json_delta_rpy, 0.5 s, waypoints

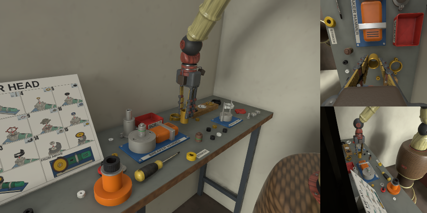R 534 -334 86, 1 0 -100, 96 -27 0, 34. Camera 212 401 411, 49 -80 -36, -85 -53 3

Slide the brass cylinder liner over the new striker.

{"arm": {"position": {"x": 24.4, "y": 86.3, "z": 72.5}, "rotation": {"roll": 0.2, "pitch": 0.4, "yaw": -0.1}, "grip": 0.16}}
